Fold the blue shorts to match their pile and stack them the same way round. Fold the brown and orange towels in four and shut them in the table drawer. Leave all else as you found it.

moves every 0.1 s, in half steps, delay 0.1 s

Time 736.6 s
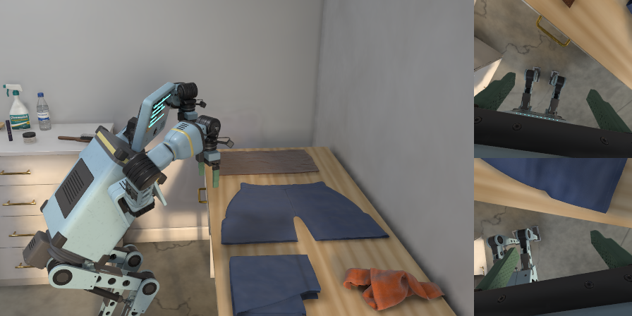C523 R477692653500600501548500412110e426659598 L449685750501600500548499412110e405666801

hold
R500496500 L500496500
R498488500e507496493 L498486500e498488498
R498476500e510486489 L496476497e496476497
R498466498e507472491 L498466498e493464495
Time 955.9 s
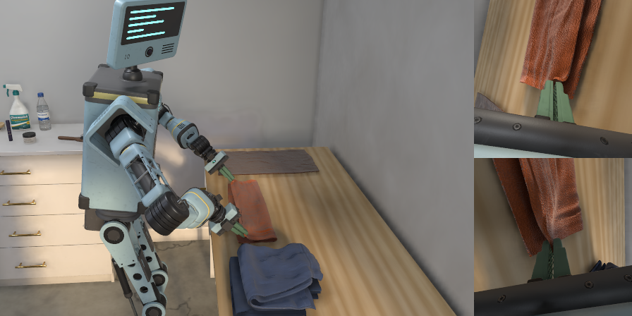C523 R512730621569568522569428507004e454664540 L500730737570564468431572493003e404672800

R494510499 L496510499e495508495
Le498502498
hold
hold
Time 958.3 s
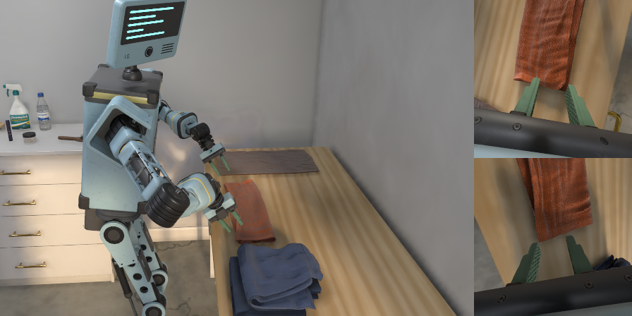C523 R503719620546587520587452509041e457654537 L492719736548581466413548491040e406667803

R510456502497502532500e533464509 L511456496497500532500
R508458501497500530500 L511458496497500530500
R504474501499500518500 L507474497497502518500
hold
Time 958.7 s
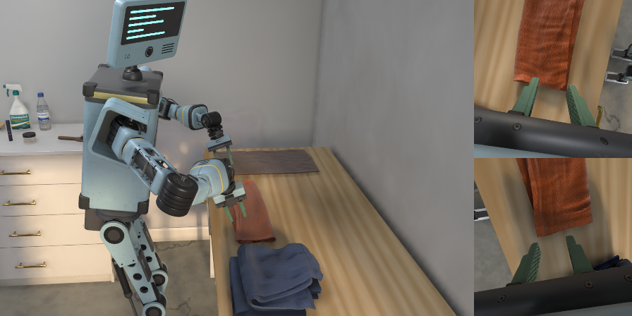C523 R505711620528594518595470510041e462648538 L494711735532588464405530491043e415667802

R498500500500500502500
hold
hold
hold
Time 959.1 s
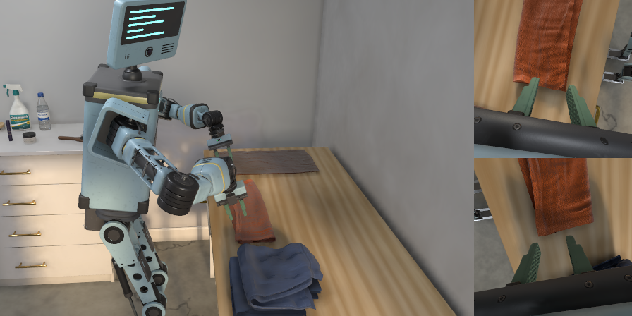C523 R505710620528594518595470510041e463648539 L494711735531588464405530491043e415667802

hold
R498480510502512502500 L510480485506510501500
R499460520504526503503 L523460471510522500500
R500452524505532505500 L530450466512528500500
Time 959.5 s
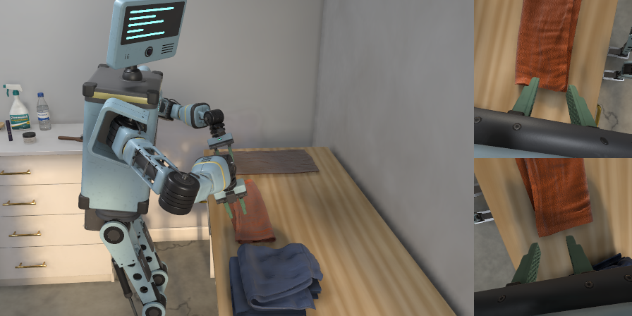C523 R505706622528595516596471500044e464647540 L496706732529589465405531499043e421668799

R500452524505532505500 L528454466514528500500
R500450524503530505500 L526452466514528498500
R498452524503530505500 L526452466512528500500
R498454526505532505500 L525452468512528500500
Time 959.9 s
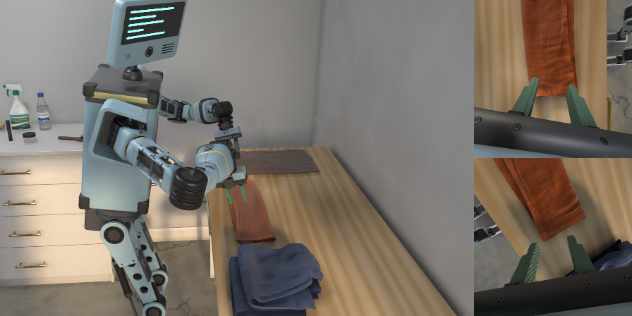C523 R504696627528595513594476477044e471646545 L502696724522592469407530522043e437669793

R498452526505532505500 L527452468514528500500
R498452524505530507500e530480529 L527452468512526498500
R499452522505530507500 L528454466512526498500
R499454522503530505500 L526454466512526500500
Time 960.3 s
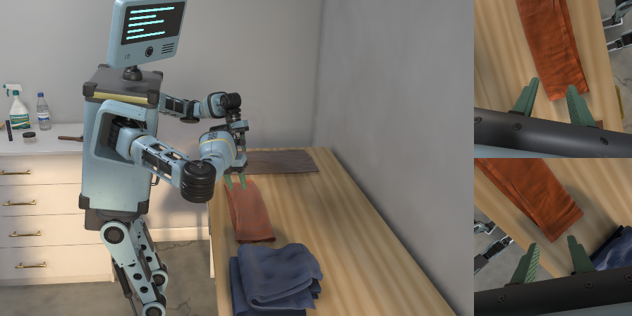C523 R504685632526596510587481455044e477642551 L508686717517595474414527543043e451664784

R498454524503530505500 L526452466512528500500e562452465
R500452524503532505500 L526452466512528498500e559432475
R499456522505530505500 L525456469512524498500e550428477
R498474514504518503500 L515472480508516499500e529454484
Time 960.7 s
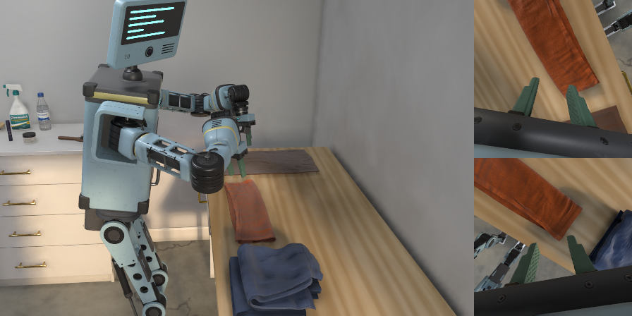C523 R504676637524597507575486436044e483639558 L513676710513597481425522562043e464652778

R499490504
R500500502
hold
hold
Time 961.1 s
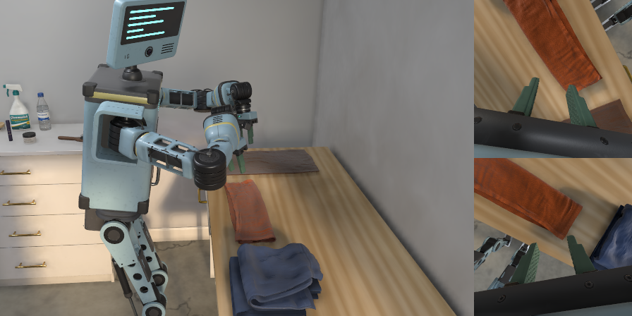C523 R503674638524597507574487434044e483638559 L514674709512598482427521564043e465650777

hold
R500506500500500502500 L500506500500500502500
R500520500499500504500e510530504 L500522500499500504500e508522501
R500538500e521560505 L500540500e517546505
R500552500499500504500e529582507 L500554500499500504500e523564508
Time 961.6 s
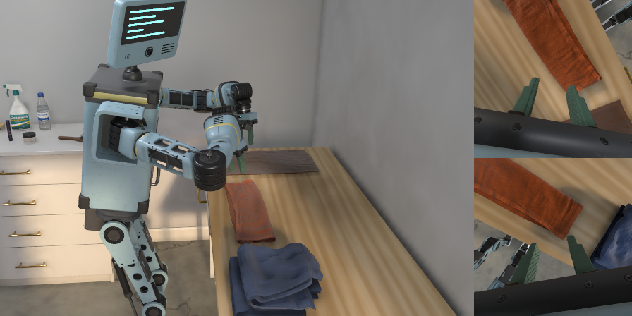C523 R503678638522597507574488434044e485645560 L514678709510598481426520564043e466655778

R502550500e527580508 L502548500e521564507
R500548500e523574508 L500546500e517560507
R500542500e521566507 L500540500e517556505
R500536500e521560507 L500536500e518552503
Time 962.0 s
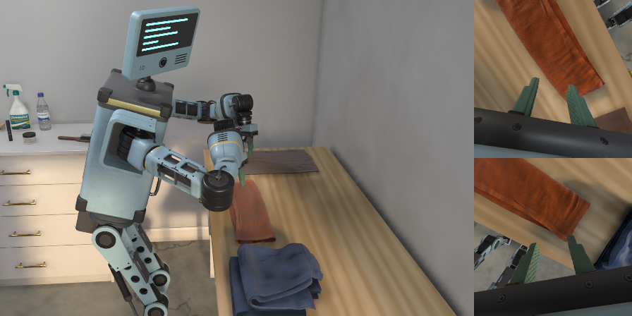C523 R504690638521598507574489434044e490662561 L514690709509598481426520564043e470669779

R500536500e519558507 L500538500e516554502
R500538500e517560509 L500538500500500498500e514554502
R500536502500500498500e517556509 L500536500e514550502
R500536500e515554508 L500534500e514548500
